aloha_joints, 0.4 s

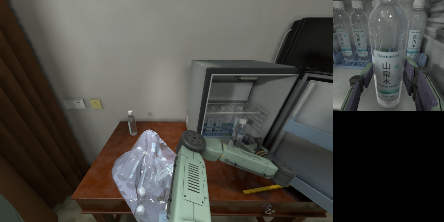R joints -27 92 105 100 -15 -105 72, 893 -56 128, 81 56 -17, 57 -82 0, 53. Torso joints 608. Base. Camera 235 45 595, 76 44 -48, 50 -87 0
[-0.463, 1.614, 1.827, 1.754, -0.257, -1.832, 1.249, 0.44, 0.608, 0.000, 0.000, 0.000]

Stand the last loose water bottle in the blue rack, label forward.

[-0.467, 1.618, 1.825, 1.751, -0.256, -1.816, 1.255, 0.38, 0.608, 0.000, 0.000, 0.000]
